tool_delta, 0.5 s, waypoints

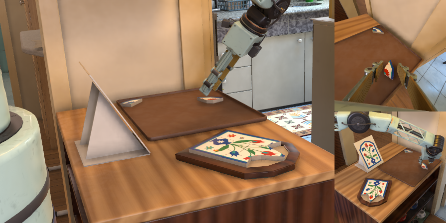R 118 377 1506, -52 79 31, 51 0 86, 56. Camera 439, -2 29 96, 100 7 0

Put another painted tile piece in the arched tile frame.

R488501516499500500500
